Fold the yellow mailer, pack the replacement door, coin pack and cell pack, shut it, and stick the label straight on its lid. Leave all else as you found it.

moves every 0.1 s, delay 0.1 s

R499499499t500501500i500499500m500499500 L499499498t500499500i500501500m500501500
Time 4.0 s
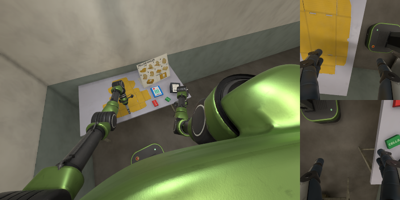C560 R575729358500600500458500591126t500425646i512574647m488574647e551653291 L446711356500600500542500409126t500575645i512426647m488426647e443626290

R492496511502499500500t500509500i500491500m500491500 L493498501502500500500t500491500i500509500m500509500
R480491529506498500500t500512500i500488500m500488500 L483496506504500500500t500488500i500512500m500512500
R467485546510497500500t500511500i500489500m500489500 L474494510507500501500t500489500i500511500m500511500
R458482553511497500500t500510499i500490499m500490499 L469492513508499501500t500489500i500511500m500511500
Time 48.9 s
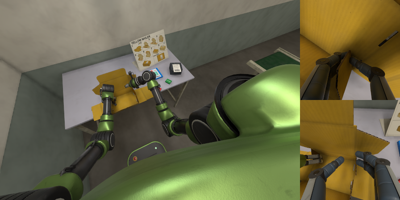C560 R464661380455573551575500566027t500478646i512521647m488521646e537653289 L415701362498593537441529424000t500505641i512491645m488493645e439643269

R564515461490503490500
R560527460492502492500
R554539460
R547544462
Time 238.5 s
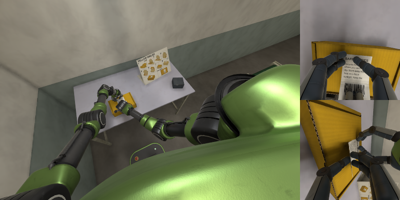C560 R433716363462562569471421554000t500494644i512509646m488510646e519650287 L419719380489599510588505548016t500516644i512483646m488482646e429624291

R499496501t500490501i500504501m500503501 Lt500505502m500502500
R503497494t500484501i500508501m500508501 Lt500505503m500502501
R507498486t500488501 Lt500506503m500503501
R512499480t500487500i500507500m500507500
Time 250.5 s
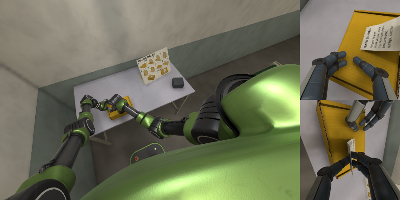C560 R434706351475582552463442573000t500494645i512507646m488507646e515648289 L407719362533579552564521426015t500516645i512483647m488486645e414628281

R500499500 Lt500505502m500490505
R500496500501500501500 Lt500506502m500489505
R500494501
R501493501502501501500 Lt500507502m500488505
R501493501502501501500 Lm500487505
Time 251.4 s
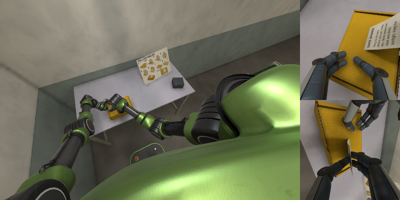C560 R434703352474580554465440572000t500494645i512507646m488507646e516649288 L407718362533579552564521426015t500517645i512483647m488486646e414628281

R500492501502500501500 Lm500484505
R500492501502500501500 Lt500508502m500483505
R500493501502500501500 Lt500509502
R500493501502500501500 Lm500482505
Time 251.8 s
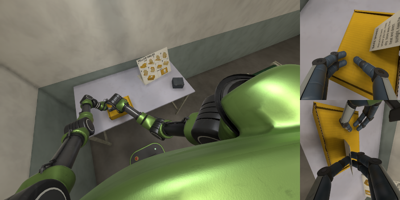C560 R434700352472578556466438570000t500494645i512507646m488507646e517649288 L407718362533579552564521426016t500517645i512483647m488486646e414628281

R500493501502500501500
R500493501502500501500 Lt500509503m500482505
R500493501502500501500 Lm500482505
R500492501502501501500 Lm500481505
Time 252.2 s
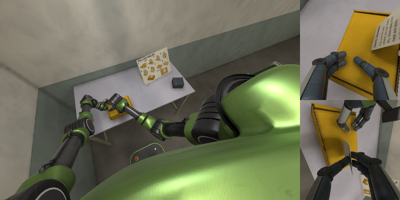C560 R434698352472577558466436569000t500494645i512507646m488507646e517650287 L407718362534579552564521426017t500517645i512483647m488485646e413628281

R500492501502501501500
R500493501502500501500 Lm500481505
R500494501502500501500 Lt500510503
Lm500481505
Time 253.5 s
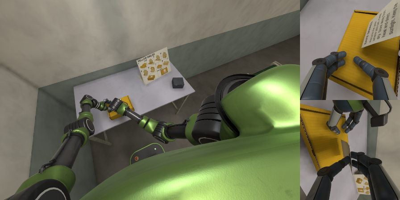C560 R430697355465557574475418552000t500494645i512507646m488507646e521652283 L407718362534579552565521427019t500518645i512483647m488482647e413628281

R488525509522499511500
R493528505515499507500
R497526502507499504500 Lm500485504
R500523497500499500500 Lt500510503
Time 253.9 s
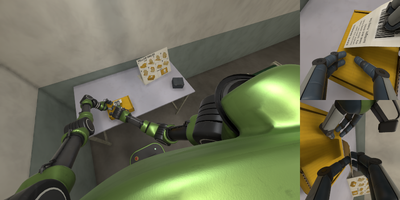C560 R427703358460539583483408535000t500494645i512507646m488507646e523652281 L407718362534579552565521427020t500519645i512483647m488482647e413628281

R502521495496500498500
R503519493492500497500 Lm500486503
R504519493489500495500
R504518493487500494500
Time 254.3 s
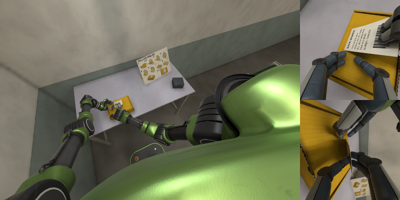C560 R427711356461545580480411540000t500494645i512507646m488507646e522652281 L407718362534579552565521426021t500519645i512483647m488479648e413628281

R503518494486500493500 Lt500510503m500489503
R502513496489500495500 Lm500493502
Lm500496502
Lm500497501
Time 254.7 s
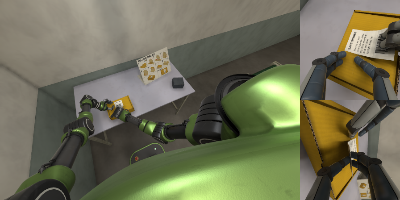C560 R428716354464556574475417551000t500494645i512507646m488507646e519651283 L407718362534579552565520426023t500519645i512483647m488476648e413628281

Lt500509503m500498501
Lm500500501
Lm500501500
L503503498498496501500m500502500
L502492500495490502500m500504500
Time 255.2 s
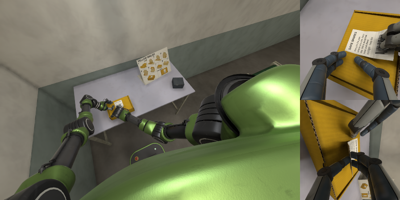C560 R428716354464558573475418552000t500494645i512507646m488507646e519651283 L407718362534579552565520426023t500519646i512483647m488476649e414628281

L501485503492482503500t500508503m500505499
L499483508489473504500m500505499
L498485511487467505500t500497499m500504498
L499490512485464505500t500493498
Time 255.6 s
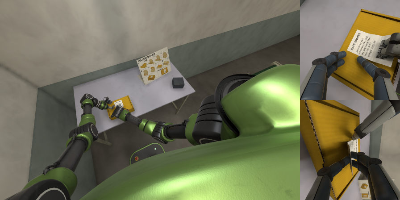C560 R429716353464558573475418552000t500494645i512507646m488506646e520651282 L407715363521584549578516439028t500527648i512483647m488481648e421636273

L503494513484463503500t500492497
L509497514484463501500
L514499513484463499500
L517500512483463498500
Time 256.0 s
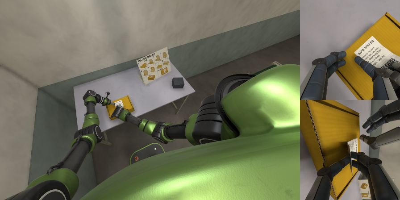C560 R429716353464558573475418552000t500494645i512507646m488506646e520651282 L407713367502592539594512468019t500519646i512483647m488483647e423636274

L524503510485467497500
L535508508489475498500
L536511505493484499500
L526512502
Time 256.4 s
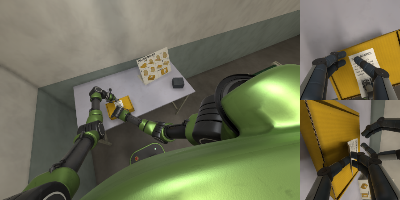C560 R429716353464558573475418552000t500494645i512507646m488506646e520651282 L413715370493597522600507503019t500518645i512483647m488483647e427634279

L513511500
L504510499
L501508499
hold
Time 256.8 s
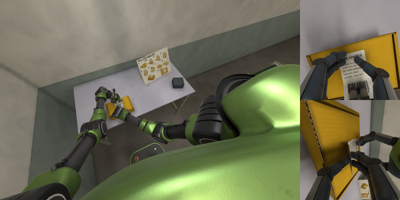C560 R429716353464558573475418552000t500494645i512507646m488506646e520651282 L419719371492598518599507510018t500518645i512483647m488483646e429633281

hold
hold
Lt500501501
hold
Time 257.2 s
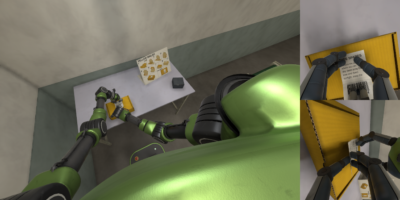C560 R429716353464558574475418552000t500494645i512507646m488506646e519651283 L419719372492598518599506510018t500518645i512483647m488483646e429632282

Rt500507497i500492497m500493497 Lm500500501
Rt500502499i500497499m500497499
Rt500499500i500501500m500501500 Lt500501502
Rt500498500i500502500m500502500
Rt500497500i500504500m500504500 Lt500502502
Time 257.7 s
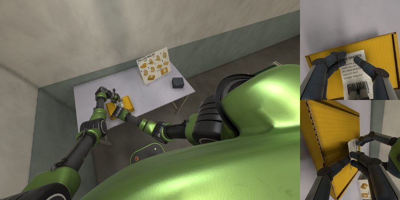C560 R429716353464558573475418552000t500493645i512507646m488507646e519651283 L419719372492598518599506510018t500518645i512483647m488483646e429632282

Rt500496500i500505500m500505500 Lt500502501
Rt500492500i500506500m500506500
Rt500491500 Lt500503501m500501500
Rt500492500
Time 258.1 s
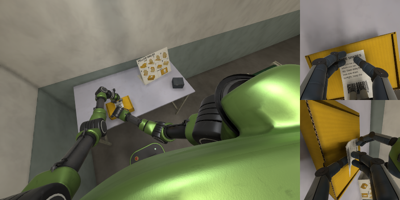C560 R429716353464558573475418552006t500489645i512512646m488512646e519651283 L419718372492598518599506510017t500517646i512483647m488483647e429632282

Rt500495500m500502500
Ri500501500
Lt500503501
hold
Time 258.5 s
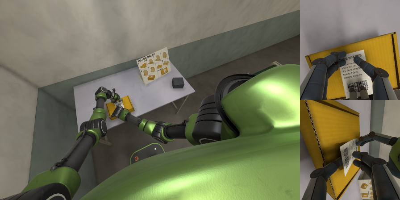C560 R429716354464558574475418552017t500480645i512515646m488515646e519651283 L419718372492598518599506510018t500518645i512483647m488483647e429632282

Rt500501500
hold
Rt500502500
Rt500503500
R502499496t500500501i500502500m500502500
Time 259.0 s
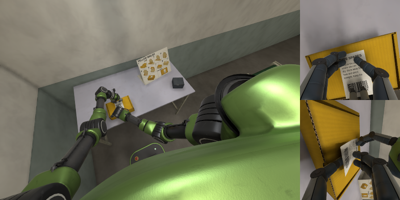C560 R429716353464558573475418552016t500482645i512515646m488515646e519651283 L419718372492598518599506510018t500518645i512483647m488483647e429632282

R506498489
R510497482t500497500i500503500m500503500
R515497477 Lm500499500
R518495476t500498499i500503500m500502500 Lt500504502
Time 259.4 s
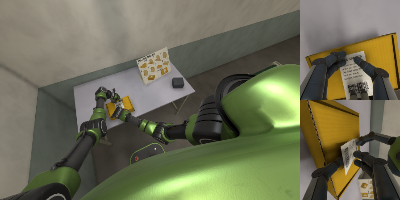C560 R430716351464557574475418552018t500481647i512516646m488517646e521652281 L419718371492598518599506510017t500518645i512483647m488484646e429632282

R521494477
R522493479t500498498i500502500m500502500 Lm500498501
R522493483t500498499
R518495488
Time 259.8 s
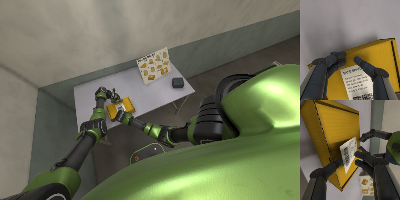C560 R435714345464558573475418552023t500479646i512519646m488519646e529654277 L419718372492598518599506510018t500518645i512483647m488483646e429632282

hold
R505499496
Rt500501500 Lt500504502
hold
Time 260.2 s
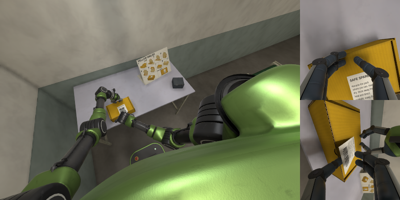C560 R440713342464558573475418552025t500477645i512520646m488520646e533655275 L419718372492598518599506510018t500518645i512483647m488483647e429632282

hold
hold
Rt500503500i500498500m500498500
Rt500502500 Lt500505501
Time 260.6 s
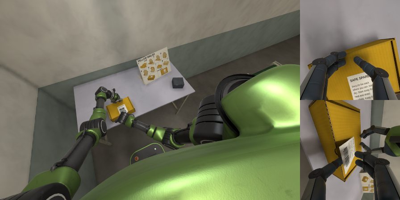C560 R440713341464558573475418552024t500478645i512520646m488520646e534655275 L419718372492598518599506510018t500518646i512483647m488483647e429632282

R500500501t500506499i500495499m500495499
Rt500509496i500492497m500492497
Rt500506497i500495498m500495498
Rt500506497i500495498m500495498 Lt500504502
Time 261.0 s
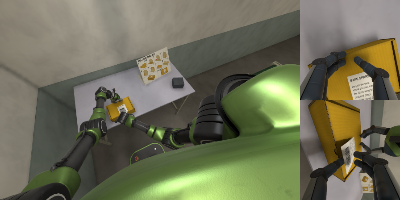C560 R440713342464558573475418552011t500486643i512514645m488514645e533655275 L419718372492598518599506510018t500518645i512483647m488484646e429632282

R501501500t500503499
Rt500505499i500495499m500495499
Lm500498501
R500500500t500503500i500496500m500496500
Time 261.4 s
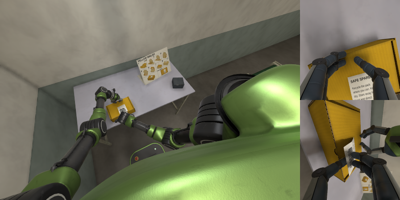C560 R440713342464558573475418552004t500490641i512511644m488511644e533655275 L419718372492598518599506510018t500518645i512483647m488484647e429632282

Rt500503500i500497500m500497500
Rt500503500i500497500m500497500
R500500500t500504499i500496499m500496499
R500501500t500504499i500496499m500496499 Lm500498500
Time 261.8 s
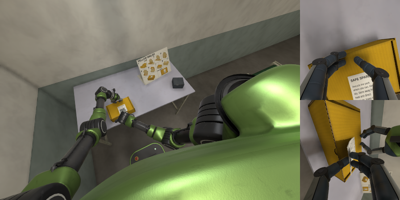C560 R440713342464558573475418552000t500493642i512507644m488508644e533655275 L419718372492598518599506510018t500518645i512483647m488484647e429632282

Rt500504499i500495499m500495499
Rt500505499 Lm500497500
R500501500
Rt500506498i500495498m500495498 Lm500499501
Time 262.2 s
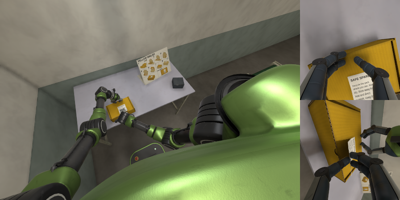C560 R440713342464558573475418552000t500493642i512507645m488507644e533655275 L419718372492598518599506510018t500518645i512483647m488482646e429632282

Ri500494498m500494498 Lm500501500
hold
Lm500502500
Rt500507497i500493497
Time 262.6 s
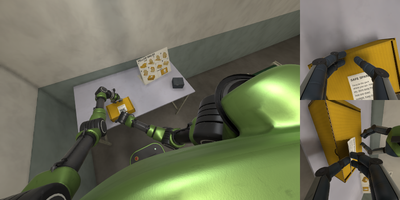C560 R440714342464558573475418552000t500493642i512507645m488507645e533655275 L419718372492598518599506510019t500518645i512483647m488482647e429632282

hold
Lm500502500
hold
hold
R499493503504498502500
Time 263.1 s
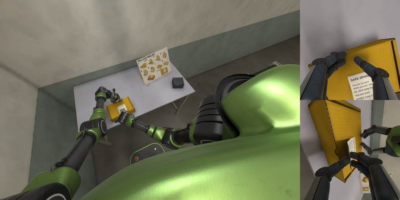C560 R440714342464558573475418552000t500493642i512506645m488507645e533655275 L419718372492598518599506510019t500518646i512483647m488482647e429632283

R498486505507496503500 Lm500502500
R497481507509495505500
R496480508510496505500 Lt500504502
R496480509509498505500
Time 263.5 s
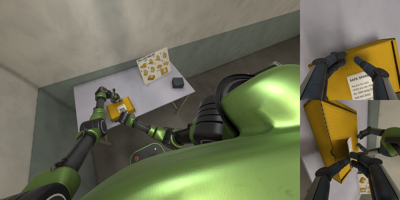C560 R439709343459551576476414545000t500493642i512506645m488507645e536655274 L419718372492598518599506510019t500518646i512483647m488483647e429632283

R495480509509499505500
R495479509507500504500
R495480508506500503500 L500504498
R494485507505500502500 L498495496
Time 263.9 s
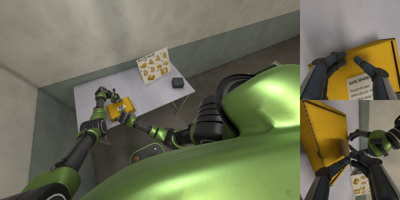C560 R437704346456543579480410538000t500493642i512506645m488507645e536655273 L419718372492598518599506510018t500518646i512483647m488484647e429632283

R493491505 L494486492501499501500t500507501i500498500m500498499
R493495503 L486483485502499501500m500497500
R493496501501500501500 L478484479503498501500t500502499i500497500m500496500
R493497500 L473490474504498501500t500498499
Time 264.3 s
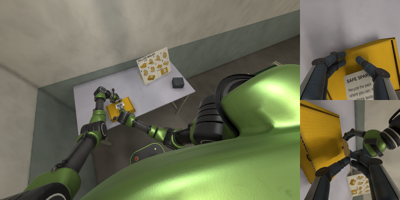C560 R435700348455539581481408534000t500493642i512506645m488507645e535655273 L417715369491598519599507511025t500524647i512482647m488482646e429638274

R493498501 L470494473504497501500t500499499i500497500m500496500
R493498502 L470496473504498501500
R493498503501500500500 L471497475503498501500
L479497482
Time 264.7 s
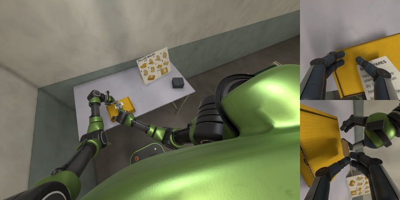C560 R433699349455538581482408533000t500493642i512506645m488507645e534655274 L408713362490597523599507514027t500523646i512479647m488479647e428642268

L489498489501499500500
hold
hold
hold
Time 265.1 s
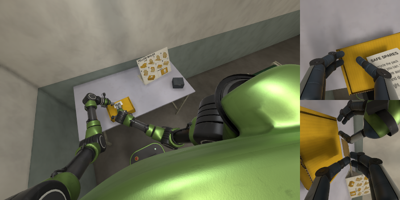C560 R432699349455537581482407533000t500493642i512506645m488507645e533655275 L403712357490596525599507515028t500523646i512478647m488478646e428644263

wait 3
R501499499
hold
hold
R499506503500502500500
R497513506500504500500
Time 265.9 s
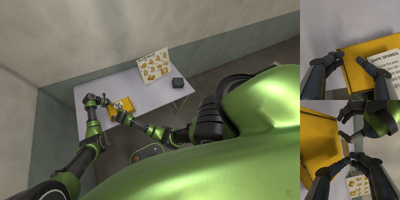C560 R432699349456537581482407533000t500493642i512506645m488507645e532655275 L403712357490596525599507515028t500523646i512478647m488478646e427644263

R496520508
R496522507499503500500
R500521502497502499500
R502518497494501498500
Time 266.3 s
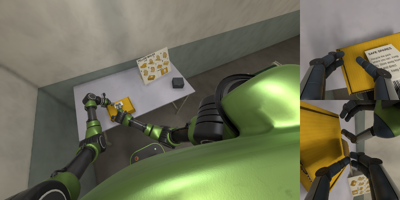C560 R430706352459538583483408534000t500493642i512506645m488507645e528654276 L403713357490596525599507515028t500523646i512478647m488478646e428644263

R504515494490500496500
R504515493487500494500
R504514495482500491500
R503514496480500490500
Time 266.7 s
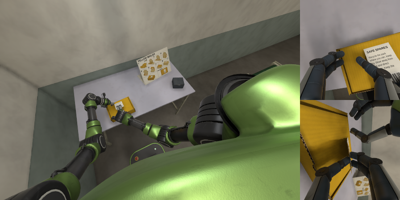C560 R431711350462551577478414546000t500493642i512506645m488507645e526653278 L403712357490596525599507515028t500523646i512478647m488478646e427644263

R501509498483500492500
hold
hold
R502500499
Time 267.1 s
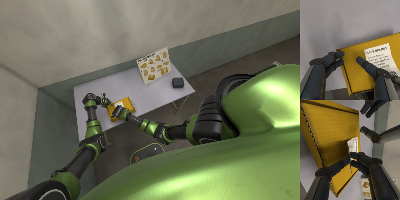C560 R432714349466564569472423558000t500493642i512506645m488507645e522652281 L403713357490596525599507515028t500523646i512478647m488478646e428644263

hold
hold
L513501507496491498500
L525504514492483496500
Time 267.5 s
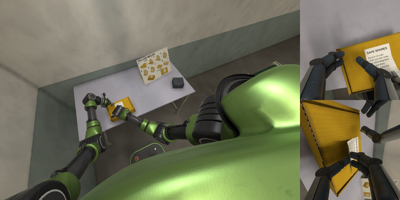C560 R432714349466564569472424558000t500493642i512506645m488507645e522652281 L403713357490596524599507515028t500523646i512478647m488478646e428644263

L534509519490480495500
L535512519492484496500
L526513513495490497500
L515512506
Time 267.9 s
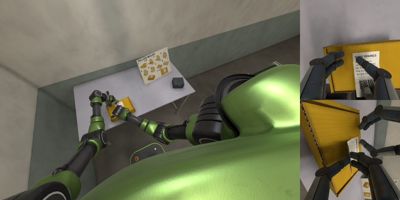C560 R432714349466564569472424558000t500493642i512506645m488507645e522652281 L413716363491599513594504533028t500523646i512478647m488478646e429641269

L506512501
Rt500505498i500496498m500495498 L502510499
R500499499t500502499i500499499m500498499 L500507499
R500499500t500499500i500501500m500501500
